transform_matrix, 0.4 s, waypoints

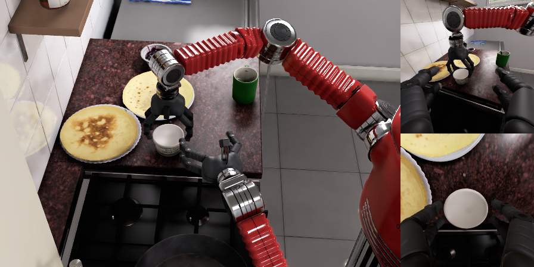R 606 -409 968, 0 0 -100, -97 26 0, 92, tips 18 -54 147, 18 53 147, -18 54 147, -18 -54 147. L 543 -213 1110, 11 -96 -27, -99 -8 -10, 104, tips 18 60 147, 18 -60 146, -18 -60 147, -18 59 147. Camera 754 622 2066, -16 -67 -73, -98 21 1
right matrix: -0.259 -0.966 0.004 0.606 -0.966 0.259 0.004 -0.409 -0.005 -0.003 -1.000 0.968; gripper: 0.092; thumb: 0.018 -0.054 0.147; index: 0.018 0.053 0.147; middle: -0.018 0.054 0.147; ring: -0.018 -0.054 0.147
left matrix: -0.069 -0.992 0.108 0.543 -0.277 -0.085 -0.957 -0.213 0.958 -0.096 -0.269 1.110; gripper: 0.104; thumb: 0.018 0.060 0.147; index: 0.018 -0.060 0.146; middle: -0.018 -0.060 0.147; ring: -0.018 0.059 0.147

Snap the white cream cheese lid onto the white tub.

right matrix: -0.259 -0.966 0.021 0.604 -0.966 0.259 -0.001 -0.410 -0.004 -0.020 -1.000 1.005; gripper: 0.100; thumb: 0.018 -0.058 0.147; index: 0.018 0.058 0.147; middle: -0.018 0.058 0.147; ring: -0.018 -0.058 0.147
left matrix: -0.069 -0.992 0.108 0.543 -0.278 -0.085 -0.957 -0.213 0.958 -0.096 -0.269 1.110; gripper: 0.105; thumb: 0.018 0.061 0.147; ring: -0.018 0.060 0.147
